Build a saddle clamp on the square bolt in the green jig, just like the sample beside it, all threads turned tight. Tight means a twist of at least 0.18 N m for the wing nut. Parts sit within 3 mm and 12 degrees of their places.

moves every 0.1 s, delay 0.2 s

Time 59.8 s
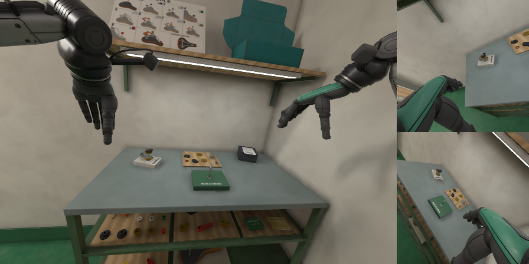C515 R576521346500600499447500585096t515488623i521606624m504606625r487607622l472604602e609545291 L442532330500600501552500415096t515512623i521394624m504394625r487393622l472396602e412518243

hold
Rm500498500
Ri498500500m500481499r500489501l500498501
Ri496500500m500456485r500458494l502476507
Ri495500500m502444462r502436467l506446496
Rm502457456r503448447l507438468
Ri498500500m502481468r502477454l504461454
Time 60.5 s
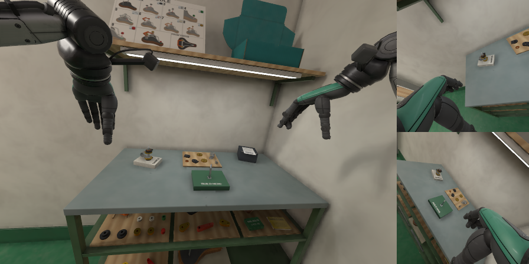C515 R576521346500600499447500585081t515488623i518606624m504563611r488564615l474579609e609545291 L442532330500600501552500415096t515512623i521394624m504394625r487393622l472396602e412518243

Rr501496475l502488462
Rm500499494r500500493l500501483
Ri499499500m500500495r500499497l501500495
R499506500t500506501i499494501r500500498l500500498
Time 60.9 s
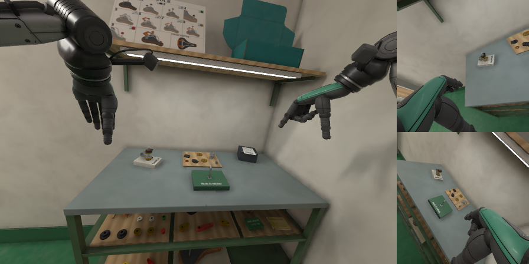C515 R576521346500600499447500585072t515488623i516605624m506544578r490540568l478539562e609545291 L442532330500600501552500415096t515512623i521394624m504394625r487393622l472396602e412518243

R499515500t500511501i500489501e502513497 Le500500499
R500520500t500512501i500486499l500500499e505517495
R501522500t500511499i500487493
R500524500t500510494i500487486 L500499499
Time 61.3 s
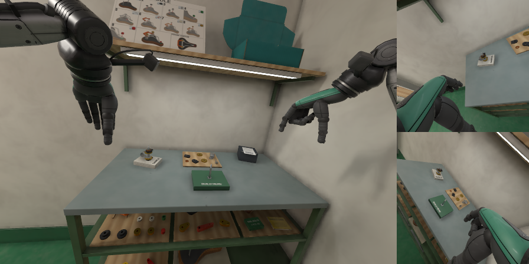C515 R575526346500600499447500585056t515498624i515594625m506544574r490540566l478539560e610549290 L442532330500600501552500415096t515512623i521394624m504394625r487393622l472396602e412518243

R500538500t500512486i501489484
R500552500t500511484i500496492
R500551500t500506492i500501500
R500539500t500506499i501494497m500500498r500500499l501500499
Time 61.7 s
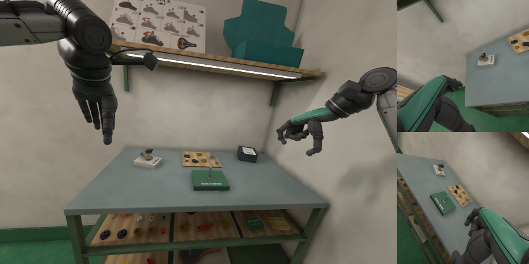C515 R576542346500600500447500585034t516512613i516578609m506544574r490540566l478539560e611563286 L442532330500600501552500415096t515512623i521394624m504394625r487393622l472396602e412518243

R499521499500499500500t500501498i500498497m501500500r500501500l501500500
R499506499t500504499i500495499m500500499r500500499l500500499
Rt501499496i500503500m500500501r500500501l500500501
Rt500499498
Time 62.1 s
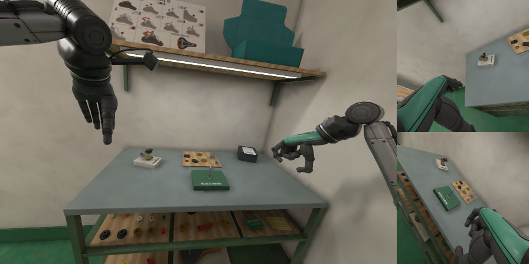C515 R576553346500600500447500585028t516517609i516576608m506544574r490540565l479539559e610572282 L442532330500600501552500415096t515512623i521394624m504394625r487393622l472396602e412518243

Ri500502499
hold
B500498502
B499493508
B498486517
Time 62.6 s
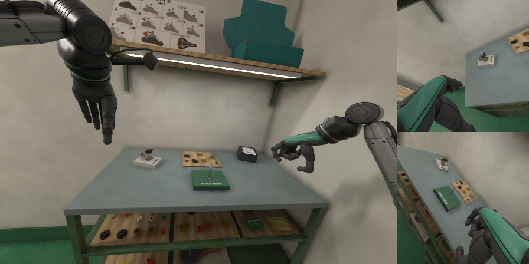C515 R576553346500600500447500585030t516516607i516578608m506544574r490540566l479539560e610572283 L442532330500600501552500415096t515512623i521394624m504394625r487393622l472396602e412518243

B497479526
B497472534
B497466542
B496460548
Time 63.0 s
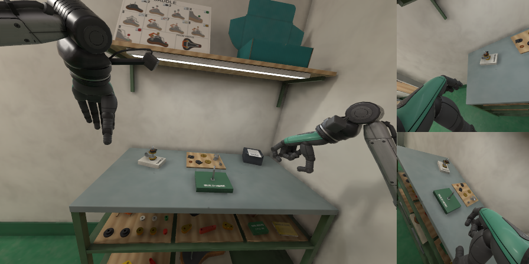C515 R576553346500600500447500585030t516516607i516578608m506544574r490540566l479539560e610572283 L442532330501600501552500415096t515512623i521394624m504394625r487393622l472396602e412518244

B496456554
B496453558
B496450561
B495448563
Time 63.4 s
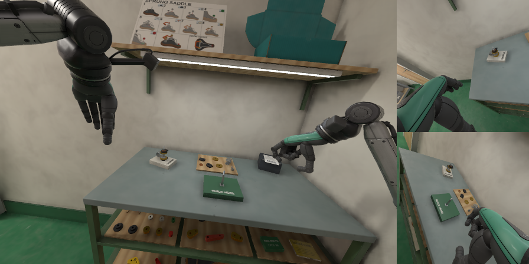C515 R576553346500600500447500585030t516516607i516578608m506544574r490540566l479539560e610572283 L442532330500600501552500415096t515512623i521394624m504394625r487393622l472396602e412518244

B496448564
B496449563
B496451560
B496454557
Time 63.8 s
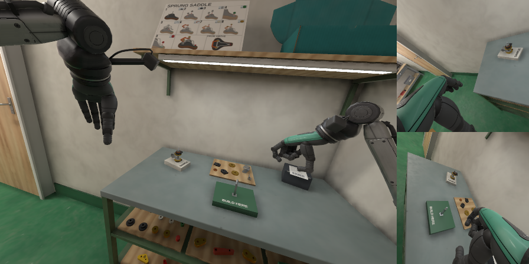C515 R575553346500600500447500585030t516516607i516578608m506544574r490540566l479539560e609572279 L442532330500600501552500415096t515512623i521394624m504394625r487393622l472396602e410518245

B496457552
B496462547
B496468540
B497474532
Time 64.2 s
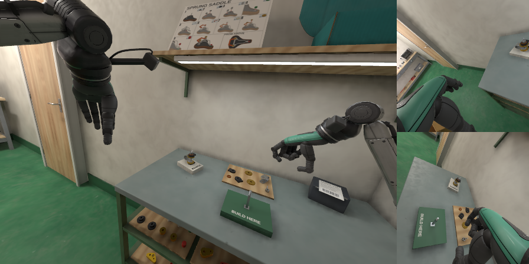C515 R576553345500600499447500585030t516516607i516578608m506544574r490540566l479539560e609572282 L442532330500600501552500415096t515512623i521394624m504394625r487393622l472396602e411518243

B498481523
B499488515
hold
hold
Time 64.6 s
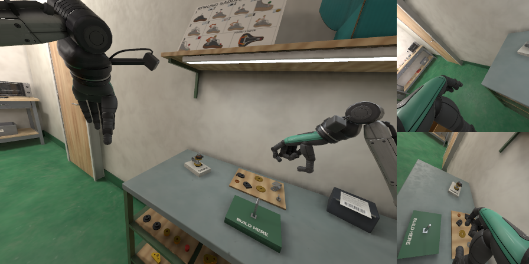C515 R576553345499600499447500585030t516516607i516578608m506544574r490540566l479539560e609572282 L442532330500600501552500415096t515512623i521394624m504394625r487393622l472396602e411518243

hold
hold
hold
hold
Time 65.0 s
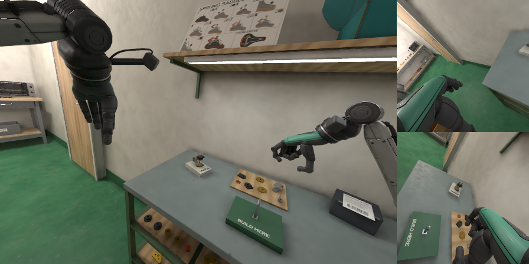C515 R576553346500600500447500585030t516516607i516578608m506544574r490540566l479539560e610572283 L442532330500600501552500415096t515512623i521394624m504394625r487393622l472396602e412518244

R498511514499502503500
R496523529497505505500
R495531539496508507500
R495533543495509509500
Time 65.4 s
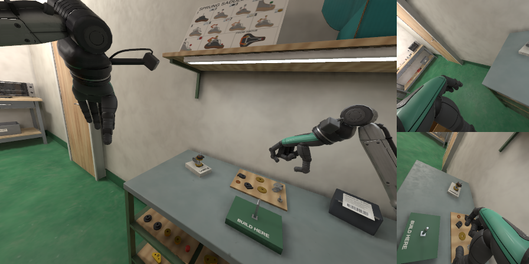C515 R575558352496600497450500586030t516516607i516578608m506544574r490540566l479539560e610572283 L442532330500600501552500415096t515512623i521394624m504394625r487393622l472396602e412518244

R495535545496510511500
R495536544496511512500
R495537542497511512500
R495539540497511511500e499493506
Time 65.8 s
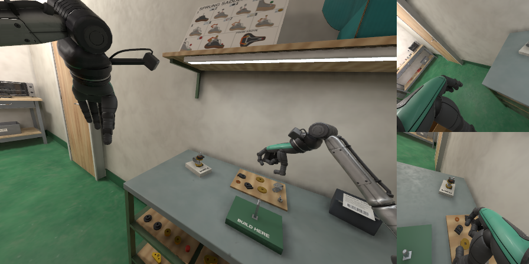C515 R572570368482598492460501592030t516516607i516578608m506544574r490540566l479539560e609571284 L442532330500600501552500415096t515512623i521394624m504394625r487393622l472396602e412518243

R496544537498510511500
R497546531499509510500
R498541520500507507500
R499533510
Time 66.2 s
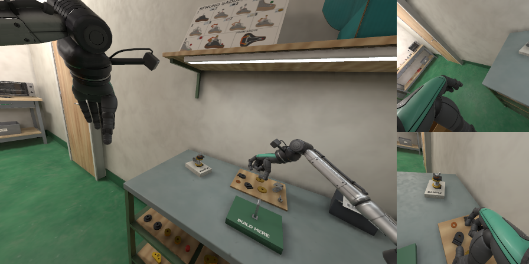C515 R568590385463592490475501597030t516516607i516578608m506544574r490540566l479539560e608569288 L442532330500600501552500415096t515512623i521394624m504394625r487393622l472396602e412518243

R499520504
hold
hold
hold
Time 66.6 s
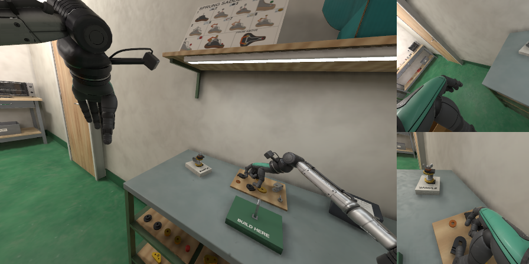C515 R568599388460591491478500598030t516516607i516578608m506544574r490540566l479539560e607571288 L442532330500600501552500415096t515512623i521394624m504394625r487393622l472396602e412518243

hold
hold
R502496492500508501500
R505494483500516501500
R508498479500518501500
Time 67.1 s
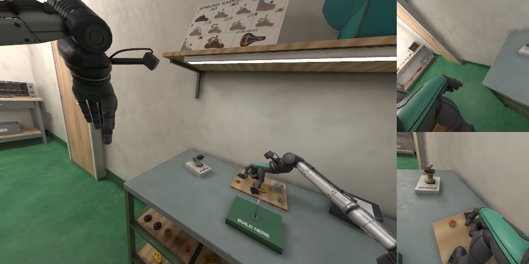C515 R568599387459591493483500599030t516516607i516578608m506544574r490540566l479539560e608573286 L442532330500600501552500415096t515512623i521394624m504394625r487393622l472396602e412518243

R507502481500515501500
R504502489499509500500
hold
R500500500
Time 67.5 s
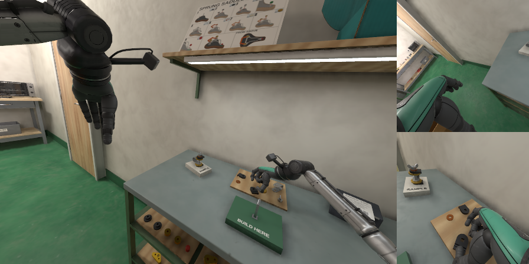C515 R571599380458591502505500600030t516516607i516578608m506544574r490540566l479539560e609581277 L442531330500600501552500415096t515512623i521394624m504394625r487393622l472396602e412518244

R500500500500500500500
hold
R500501499
R500510499
R500518500
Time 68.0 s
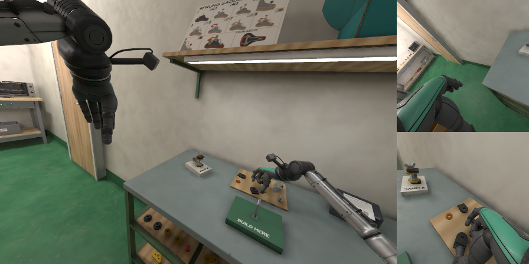C515 R571599380459591502505500600030t516516607i516578608m506544574r490540566l479539560e609581276 L442532330500600501552500415096t515512623i521394624m504394625r487393622l472396602e412518243

R501515500
R500508500
R500505499
R500505499
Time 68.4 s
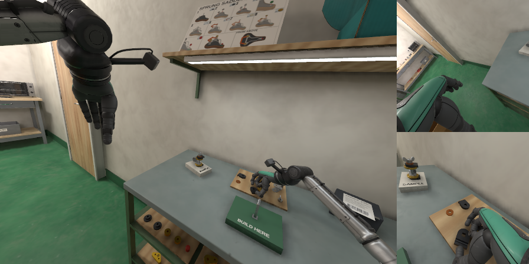C515 R572604380458591502505500600030t516516607i516578608m506544574r490540566l479539560e608582275 L442532330500600501552500415096t515512623i521394624m504394625r487393622l472396602e412518243

R500503500
hold
hold
Rt500502500i500497500
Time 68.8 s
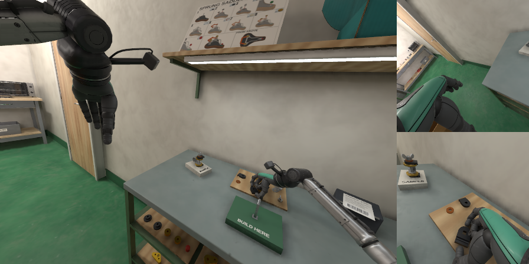C515 R571606380459591502505500600030t516516607i516578608m506544574r490540566l479539560e608583275 L442532330500600501552500415096t515512623i521394624m504394625r487393622l472396602e412518243

Rt501505500i501495500
hold
Rt501505500i501495500
Rt500501500i500499500
Rt500506498i501492497m500500499r500500498l500500498
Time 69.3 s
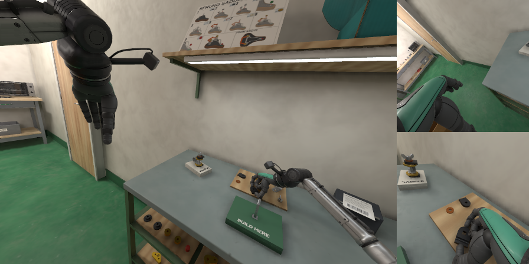C515 R571606380459591502505500600023t516520607i517573608m506544574r490540566l479539560e608583275 L442532330500600501552500415096t515512623i521394624m504394625r487393622l472396602e412518243

Rt501515495i502485493m500500497r500500497
Rt502521492i504480490l501500497
Rm500500497r500500497l501501497
Rt502522492i504479491m500500497r500500497
Rm500500497r500500497l501500498
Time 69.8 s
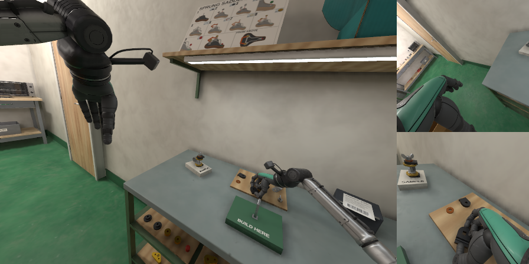C515 R571606380459591502505500600022t516521607i517572607m506544572r490540564l479539558e608583275 L442532330500600501552500415096t515512623i521394624m504394625r487393622l472396602e412518243

Rm500500497r500500497l500500498
Rm500500497l500500498
Rt503522491m500500497r500501497l500500498
R500499500
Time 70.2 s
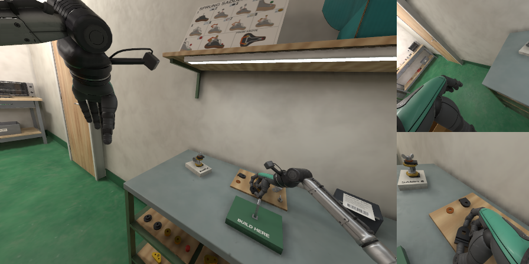C515 R571606380459591502505500600022t516521607i519572608m506544568r490540560l479540555e608583275 L442532330500600501552500415096t515512623i521394624m504394625r487393622l472396602e412518243

R500498500i501478489m500500497r500501498l500501498
R500495500e502496500
R500490499501498500500
R499481497501491500500i504479490m500501499r499501499l500501499
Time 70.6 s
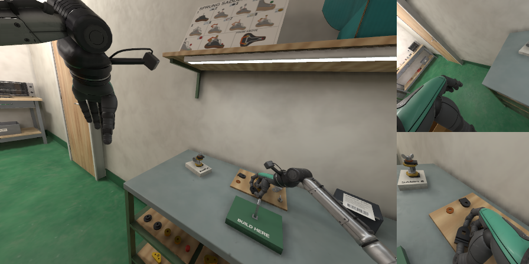C515 R571606380459591502505500600022t517521607i516572608m506544565r490541558l479540552e608582275 L442532330500600501552500415096t515512623i521394624m504394625r487393622l472396602e412518243

R498472493500483500500
R495467484499474500500
R491466475500466500500r500502499
R489470469500463500500
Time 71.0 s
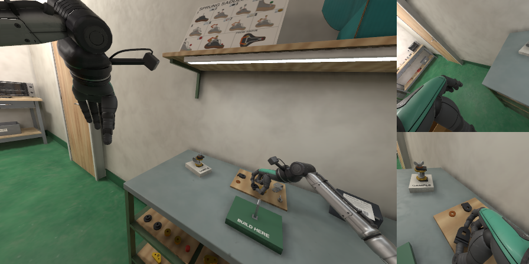C515 R571597378459591495487499599022t517521607i517572608m506545563r490542557l478542551e609579278 L442532330500600501552500415096t515512623i521394624m504394625r487393622l472396602e412518243

R488475465500462500500
R486480461499462500500
R485484459499463500500
R486489460499472500500
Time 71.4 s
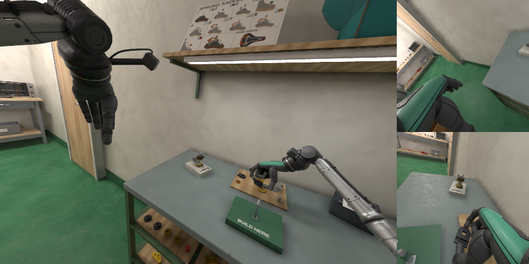C515 R566585363468591476437499578022t517521607i517572608m506545563r490543556l478542551e609574282 L442532330500600501552500415096t515512623i521394624m504394625r487393622l472396602e412518243

R488493465499482500500e501504494
R492497478499490500500
hold
hold
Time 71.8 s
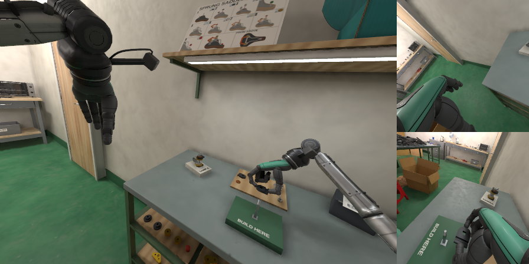C515 R562581347479592466414499551022t517521607i517572608m506545563r490543556l478542551e609575282 L442532330500600501552500415096t515512623i521394624m504394625r487393622l472396602e412518243

hold
hold
R500500499
R498500495
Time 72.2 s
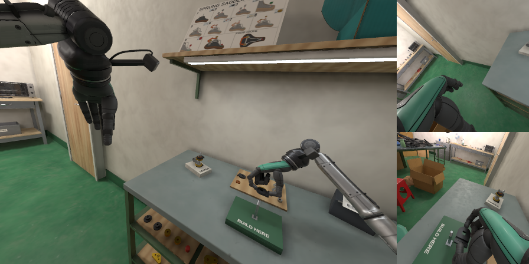C515 R561581347479591465413499549022t517521607i517572608m506545563r490543556l478542551e609575282 L442532330500600501552500415096t515512623i521394624m504394625r487393622l472396602e412518243

R494500490
R492501486500499499500
R492502485500498499500
R494504488
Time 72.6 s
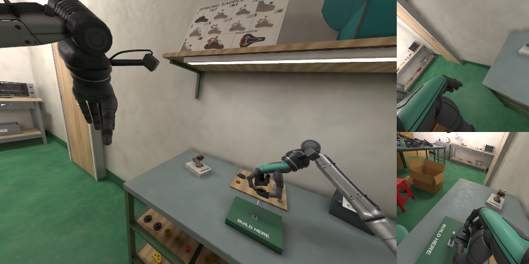C515 R560581345479591465413499549022t517521607i517572608m506545563r490543556l478542551e609577281 L442532330500600501552500415096t515512623i521394624m504394625r487393622l472396602e412518243

R497504494500499500500
R499505499
R500506500
R500505500
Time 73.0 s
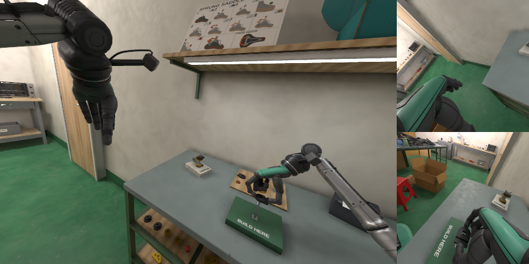C515 R558583340481592465412500548022t517521607i517572608m506545563r490543556l478542551e608580278 L442532330500600501552500415096t515512623i521394624m504394625r487393622l472396602e412518243

hold
Rt500522490
hold
hold
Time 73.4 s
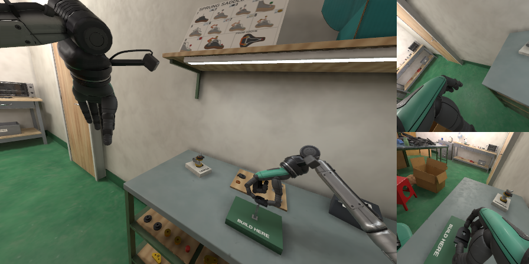C515 R558585340481592465412500547022t517521607i517572608m506545563r490543556l478542551e608580278 L442532330500600501552500415096t515512623i521394624m504394625r487393622l472396602e412518243

R500506500
R500514500500500499500
R500519500
R500521500
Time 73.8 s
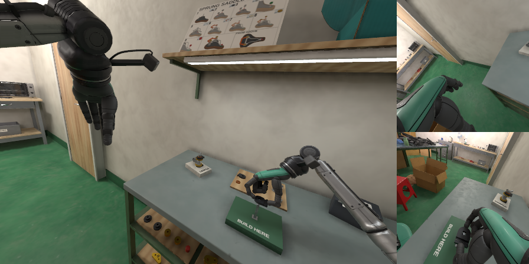C515 R558587340481592464412500548022t516521607i517572608m506545563r490543556l478542551e608582277 L442532330500600501552500415096t515512623i521394624m504394625r487393622l472396602e412518243

R501525500
R500527500
R500522500
R500515499t501517494i503483493
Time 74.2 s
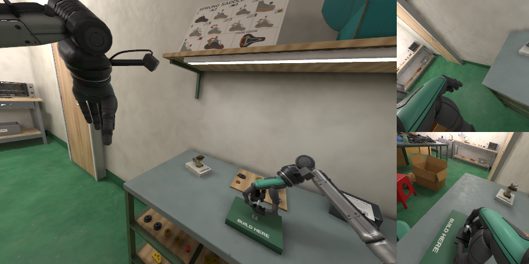C515 R558597340482592464412501548022t516521607i517572608m506545563r490543556l478542551e607585274 L442532330500600501552500415096t515512623i521394624m504394625r487393622l472396602e412518243

R500507500t500506498i501494498
Rt500499500i500501500
Rt500498500
Rt500498500i500502500
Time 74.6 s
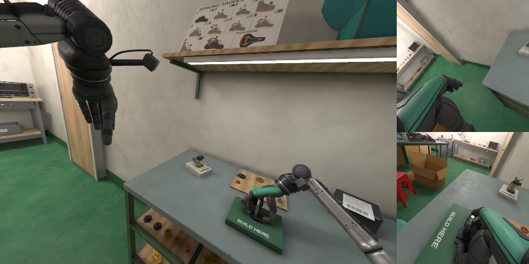C515 R558602340481592464412501548022t516521607i517572608m506545563r490543556l478542551e607587273 L442532330500600501552500415096t515512623i521394624m504394625r487393622l472396602e412518243

Rt499497500i500502500
Rt498496500i499505500m500500502r500499501l500499501
Rt499496500m500499505r500500503l500500503
Rt501498500m500500506r500499504l500499504
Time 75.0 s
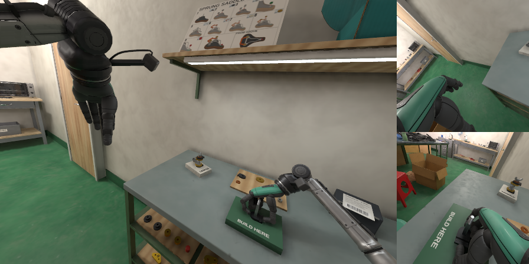C515 R558603340482592465412501548028t515517607i516575608m506545563r490543556l478542551e607587273 L442532330500600501552500415096t515512623i521394624m504394625r487393622l472396602e412518243

Rm500500506r500497505
Rm500500506r500498506l501498504
Rt500501500i500499500m500499505r500500504
Rr500501503l501499503
